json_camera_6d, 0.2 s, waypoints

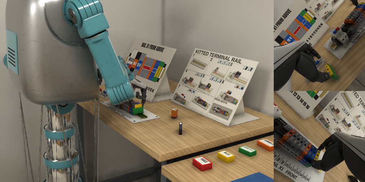R 4 61 1720, 2 97 26, 87 -14 46, 19, tips 14 23 124, 16 70 125, 7 45 63. L -226 -41 1934, 1 96 27, -95 10 -31, 35, tips 15 -12 124, 15 -81 125, 6 -44 74. Base. Camera 1402, 0 -96 -27
{"right": {"position": [0.004, 0.061, 1.720], "rotation": [-0.485, -0.218, 0.847, 0.875, -0.138, 0.465], "gripper": 0.019, "thumb": [0.014, 0.023, 0.124], "index": [0.016, 0.070, 0.125], "middle": [0.007, 0.045, 0.063]}, "left": {"position": [-0.226, -0.041, 1.934], "rotation": [0.323, 0.247, -0.913, -0.946, 0.096, -0.309], "gripper": 0.035, "thumb": [0.015, -0.012, 0.124], "index": [0.015, -0.081, 0.125], "middle": [0.006, -0.044, 0.074]}, "base": [0.000, 0.000, 0.000]}

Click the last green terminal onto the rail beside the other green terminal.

{"right": {"position": [0.002, 0.077, 1.720], "rotation": [-0.485, -0.206, 0.850, 0.874, -0.118, 0.471], "gripper": 0.004, "thumb": [0.017, 0.044, 0.118], "index": [0.018, 0.049, 0.118], "middle": [0.007, 0.045, 0.063]}, "left": {"position": [-0.230, -0.040, 1.938], "rotation": [0.327, 0.254, -0.911, -0.945, 0.091, -0.314], "gripper": 0.035, "thumb": [0.015, -0.012, 0.124], "index": [0.015, -0.081, 0.125], "middle": [0.006, -0.044, 0.074]}, "base": [0.000, 0.000, 0.000]}
